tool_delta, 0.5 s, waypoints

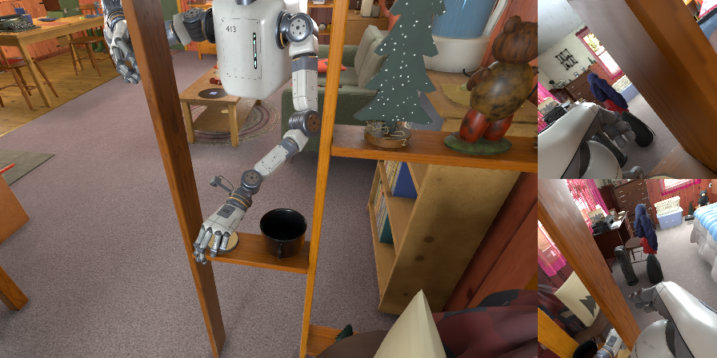R -278 189 742, 77 58 -26, -34 3 -94, 96, tips 15 -12 123, 21 106 124, 4 106 125, -13 107 122, -28 104 102. L -163 600 507, -26 85 -45, 41 52 75, 32, tips 15 -25 124, 24 -73 125, 6 -72 125, -10 -40 66, -21 -39 59. Camera 1270, -1 58 81, 100 1 0

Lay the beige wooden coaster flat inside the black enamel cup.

R500500500 L508520476503498497507t500506501i500501500m500501500r500500500l500500500
